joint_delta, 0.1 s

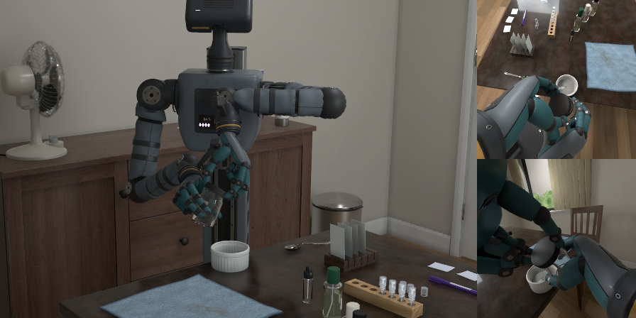R joints 9 10 -42 122 -26 -58 87, 467 36 110, 54 61 -59, 84 -42 34, 41, tips 17 17 124, 24 72 125, 7 75 125, -10 44 56, -22 42 51. L joints 97 31 -89 118 71 -98 172, 444 52 167, 33 -48 -81, -27 -87 41, 50, tips 15 -15 124, 24 -80 125, 6 -80 125, -10 -43 55, -22 -41 51. Torso joints 646. Camera 2169 300 641, -97 -11 -23, -12 99 1

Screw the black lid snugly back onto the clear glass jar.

R500500500500500500500485t500536489i498487497m499483492r500498500l501500500 L500494499487498504493485t503463489i498521496m500520494r500501500l501500501
